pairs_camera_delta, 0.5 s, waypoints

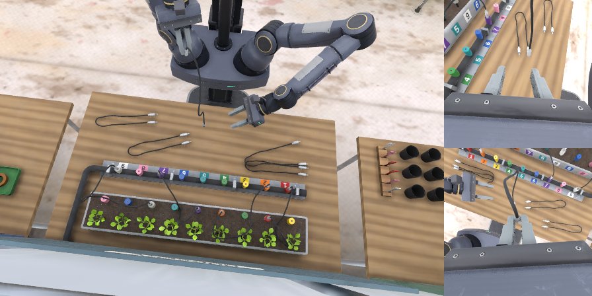R -106 -288 776, 7 66 75, -95 29 -16, 10. L 44 -112 1058, -81 31 50, -15 -93 34, 44. Base. Camera 1957, 5 -35 -94

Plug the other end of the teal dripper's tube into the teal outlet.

R: position x=+0 y=+0 z=+0 grip=-10 | L: position x=+0 y=+0 z=+0 rotation rx=+0.0 ry=+0.0 rz=+0.2 | base forward=+0 left=+0 turn_left=+0.0
